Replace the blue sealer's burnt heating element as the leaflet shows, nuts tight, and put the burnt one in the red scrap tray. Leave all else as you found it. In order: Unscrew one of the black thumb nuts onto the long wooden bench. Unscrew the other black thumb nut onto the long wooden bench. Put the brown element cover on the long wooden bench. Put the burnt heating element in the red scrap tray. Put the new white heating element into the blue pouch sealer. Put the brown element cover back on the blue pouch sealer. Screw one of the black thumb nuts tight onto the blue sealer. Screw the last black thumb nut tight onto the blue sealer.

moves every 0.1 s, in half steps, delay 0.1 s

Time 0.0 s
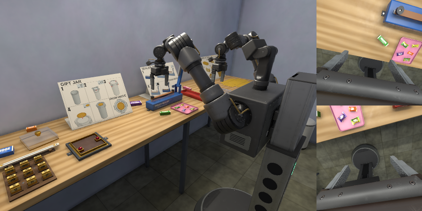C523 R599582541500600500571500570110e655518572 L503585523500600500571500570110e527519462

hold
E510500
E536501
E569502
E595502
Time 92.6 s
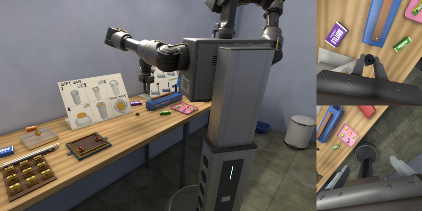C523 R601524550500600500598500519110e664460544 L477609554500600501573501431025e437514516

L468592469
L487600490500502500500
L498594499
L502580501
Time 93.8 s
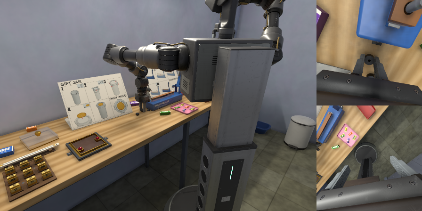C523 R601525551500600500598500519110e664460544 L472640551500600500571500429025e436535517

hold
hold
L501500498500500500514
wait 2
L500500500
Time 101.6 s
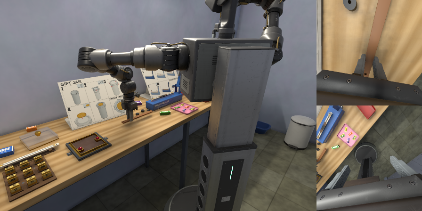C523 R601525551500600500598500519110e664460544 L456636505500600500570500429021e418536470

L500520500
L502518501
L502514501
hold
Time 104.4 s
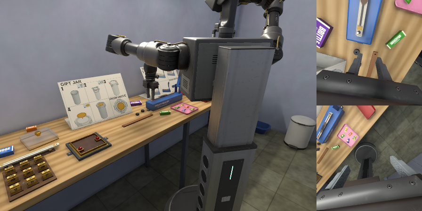C523 R601525551500600500598500519110e664460545 L491613552500600500570500429040e444520527

L565484593e579482569
L564486591
L564484591
L564484591
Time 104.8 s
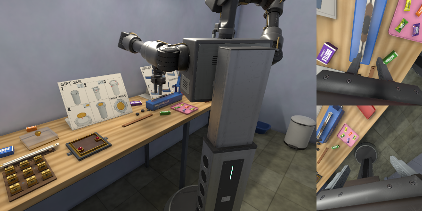C523 R602525550500600500598500519110e664460544 L504610571500600500570500429041e460517540

L563486590502500501503
L562488587
L555488578
L548488567
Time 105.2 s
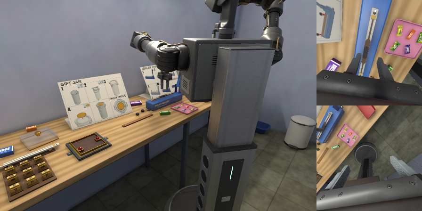C523 R601524551500600500598500519110e664460544 L516608588500600500571500429044e478517549

L534494551
L521502534
L512506519
L505504508
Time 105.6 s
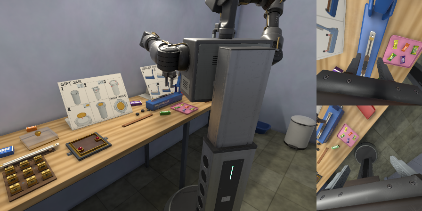C523 R602525551500600500598500519110e664460544 L523607597500600500570500429044e487518552

hold
hold
hold
L500518500500500500495
L500534500498500499490
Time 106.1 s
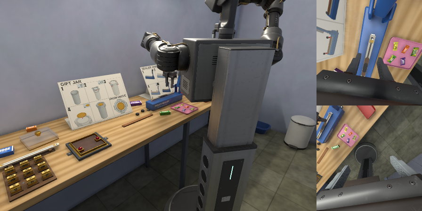C523 R602524550500600500598500519110e664460544 L523607598500600500570500429044e487519552

L501548498
L500548500e507522504
L498544499e505520503
L500534500e501522503
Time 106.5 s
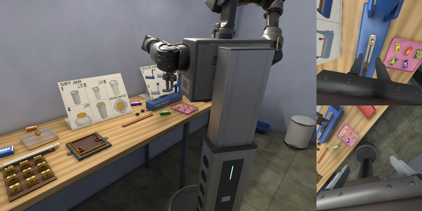C523 R601524551500600500598500519110e664460544 L523617598500600499570499429034e489524553

L500530500e503522502
L500528500e503520502
L500518500
hold
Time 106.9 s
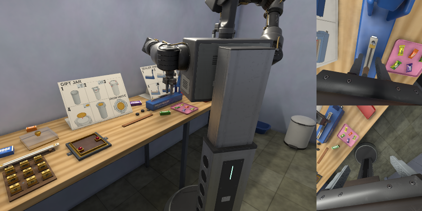C523 R602525551500600500598500519110e664460544 L523623598500600500570500429034e489528554

hold
L501500498500500500466
hold
L498500499
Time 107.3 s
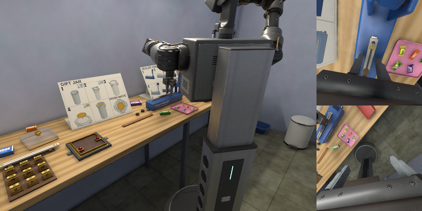C523 R602524550500600500598500519110e664460544 L523623598500600500570500429034e489528554

hold
hold
hold
hold
hold
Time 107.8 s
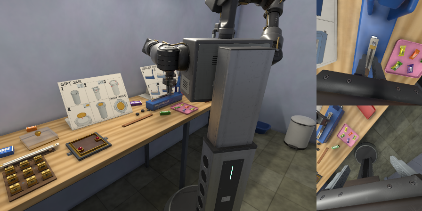C523 R602524551500600500598500519110e664460544 L523623598500600500570499429017e489528554

L500488500
L500476500
L500466500
L500466500
L500464500
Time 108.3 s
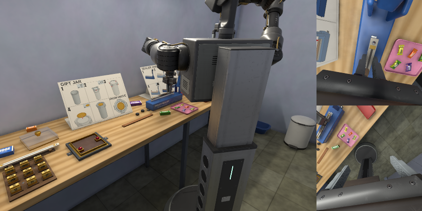C523 R601525551500600500598500519110e664460544 L523618598500600500571500429017e488524553

L501466498
L508468495500506500500
L519472493500512500500
L534482486500520500500
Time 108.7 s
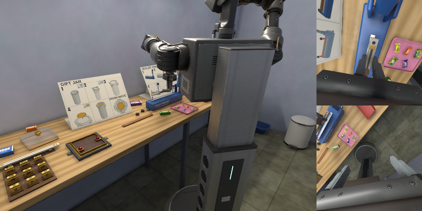C523 R601525551500600500598500519110e664460544 L524612597500600500569500427017e488520553

L546492479499528502500
L555498475499534502500
L559500473500538500500
L558500474500536500500
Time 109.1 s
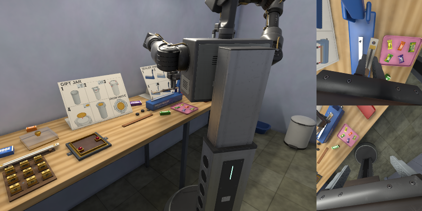C523 R602525551500600500598500519110e664460544 L533610593500600500553500415017e493519554

L555500475500534500500e530488504
L549500478500530500500
L539500482500524500500
L527498486500518500500
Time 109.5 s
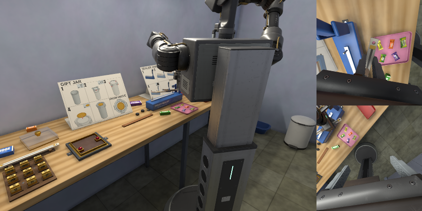C523 R602524550500600500598500519110e664460544 L543611588500600500533500406017e499517555

L520498491500512500500
L510500495
L504500498500502500500
hold
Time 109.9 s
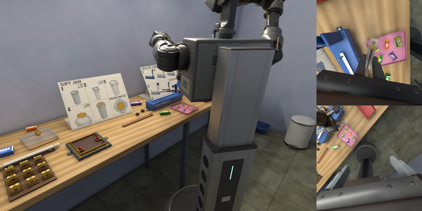C523 R602524551500600500598500519110e664460544 L547611587500600500526500403017e500517555

hold
B500500499
B500500491
B500500478
R503500499 B500500463
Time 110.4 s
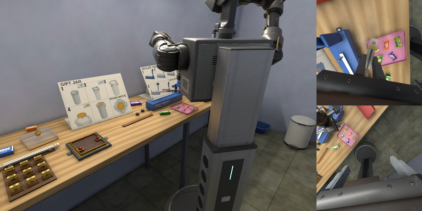C523 R603524550500600500599500517110e667460542 L549611587500600500524500403017e503517557

L504498500 B500500450
R507500499 L506498501 B500500439
B500500432
B500500429
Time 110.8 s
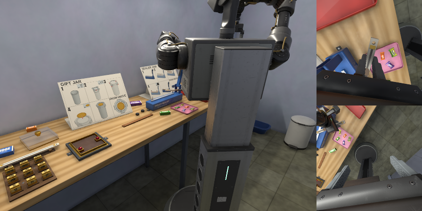C523 R618525545500600500600500501110e681460525 L570610591500600500509500400017e522517569

L501500498500502500500 B500500429
B500500434
B500500441
B500500451
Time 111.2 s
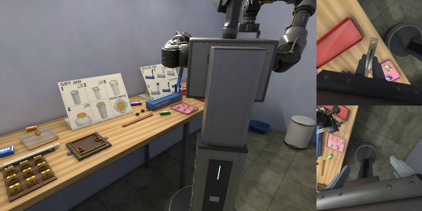C523 R636525535500600500598500481110e692460504 L598611590500600500487500401017e546517578

L496498499 B500500464
B500500479
R494500501 L494500501
L494500502500498500500
